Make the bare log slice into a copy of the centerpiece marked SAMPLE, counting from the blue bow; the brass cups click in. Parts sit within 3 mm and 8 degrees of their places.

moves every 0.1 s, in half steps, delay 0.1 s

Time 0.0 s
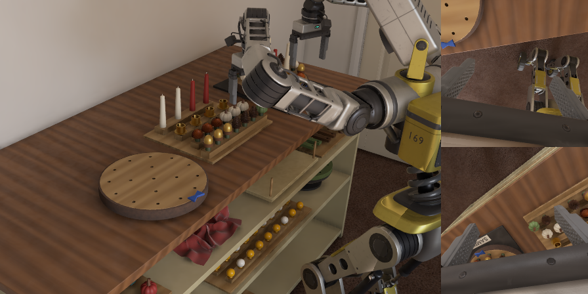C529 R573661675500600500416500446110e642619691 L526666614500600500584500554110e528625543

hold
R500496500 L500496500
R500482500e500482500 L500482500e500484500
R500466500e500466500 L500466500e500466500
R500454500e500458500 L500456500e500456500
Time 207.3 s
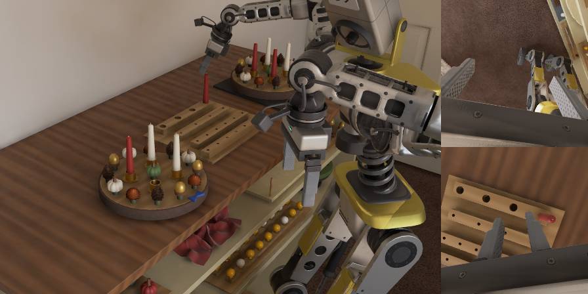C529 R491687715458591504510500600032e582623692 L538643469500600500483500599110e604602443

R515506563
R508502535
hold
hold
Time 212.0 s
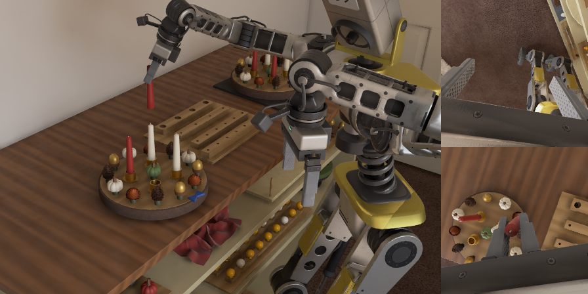C529 R455660621458591504510500600015e518641667 L538643469500600500483500599110e604602443

R509502394e451490438
R512516396e462486446
R516538406498498501500e471498452
R518560414e476520454
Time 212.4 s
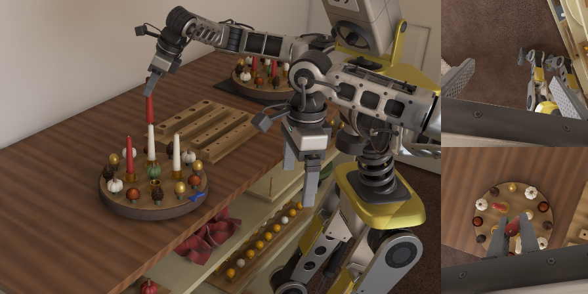C529 R457660601458591504510500600015e511639657 L538643469500600500483500599110e604601443

R517574421e479530455
R517574428e483530459
R513570446
R508556466
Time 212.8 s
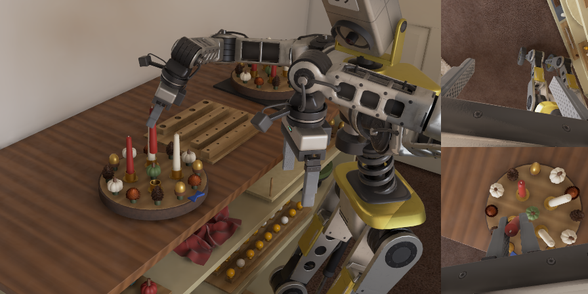C529 R461677582458591504509500600015e506646645 L538643469500600500483500599110e604602443

R503532485
R501510497
hold
hold
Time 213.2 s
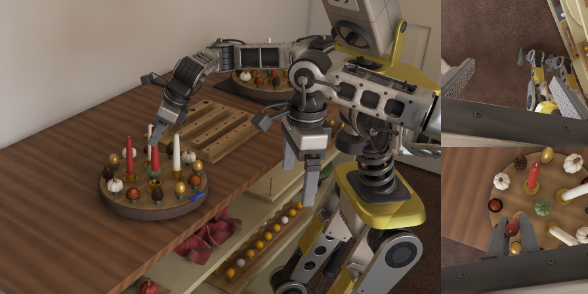C529 R462683579458591503509500600015e506648644 L538643469500600500483500599110e604602443

R500518500
R500534500
R501540502
R501536502
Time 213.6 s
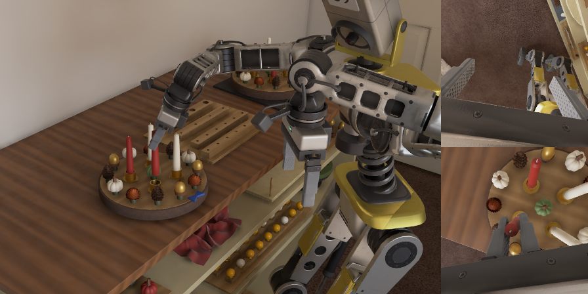C529 R462687579458591503509500600015e506650644 L538643469500600500483500599110e604602443

R500528500
R500522500
R500522500
R500524500
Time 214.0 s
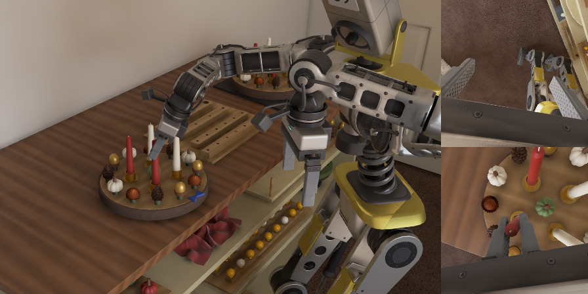C529 R462694579458591503509500600015e507653645 L538643469500600500483500599110e604602443

R500522500
R500516500
R500508500
hold
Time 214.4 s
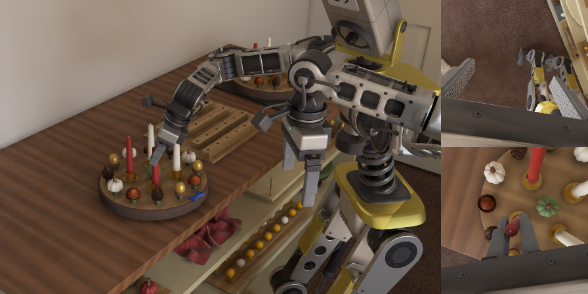C529 R462698579458591503509500600015e508655645 L538643469500600500483500599110e604602443

hold
R500502500500500500516
hold
hold
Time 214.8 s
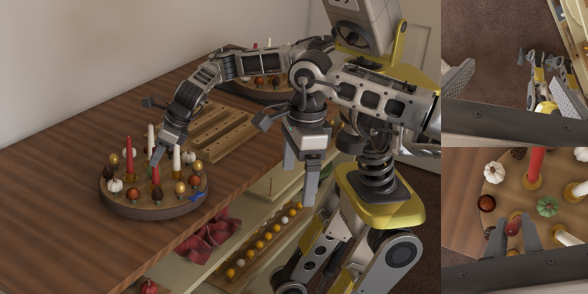C529 R462698579458591503509500600031e508655645 L538643469500600500483500599110e604602443

R500500500
R500486500
R500460500
R500432500
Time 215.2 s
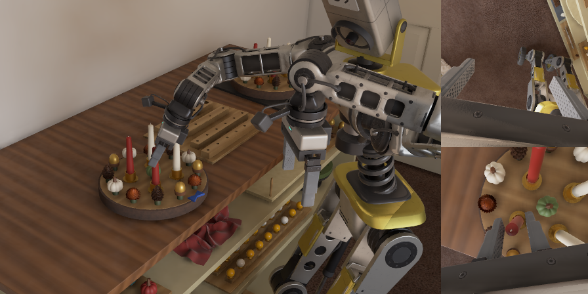C529 R462696579458591503509500600031e508655645 L538643469500600500483500599110e604602443

R500414500
R504404500
R514404504
R535420513e500442516
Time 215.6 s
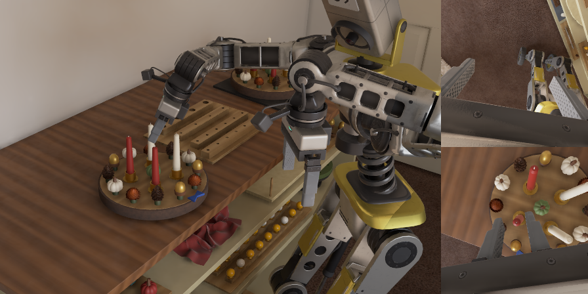C529 R463677579458591503509501600031e506647644 L538643469500600500483500599110e604602443

R564448524e511428540
R584470531e521438550
R592484533e526450545
R594490532e527458544
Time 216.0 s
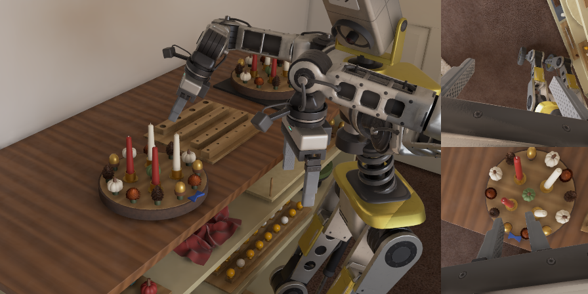C529 R477666584457590503509501600031e508634651 L538643469500600500483500599110e604602443

R594492532e528462537
R583490529e526464529
R564494524
R540498514
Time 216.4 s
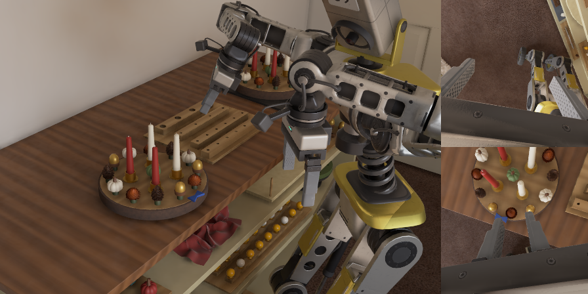C529 R496664591457590503509501600031e514625660 L538643469500600500483500599110e604602443

hold
R503500501
R500500500502500499500
hold
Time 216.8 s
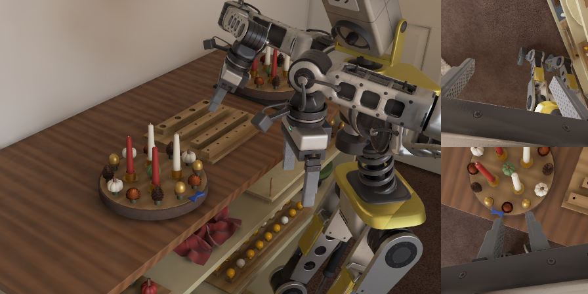C529 R500663593458591503509500600031e515624662 L538643469500600500483500599110e604602443

hold
hold
hold
hold
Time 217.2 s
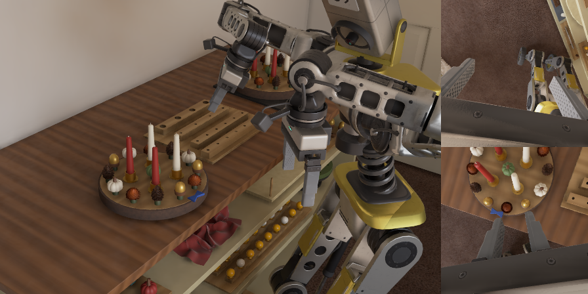C529 R500664593458591504509500600031e515624661 L538643469500600500483500599110e604602443

hold
hold
hold
hold
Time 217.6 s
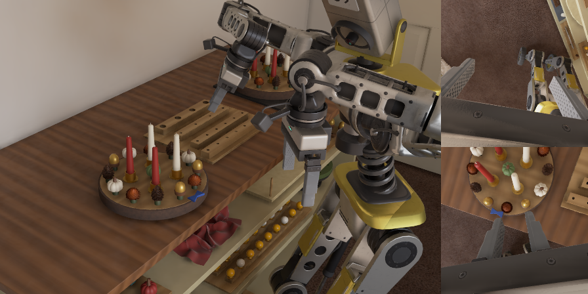C529 R500664593458591504509500600031e515624661 L538643469500600500483500599110e604602443

done
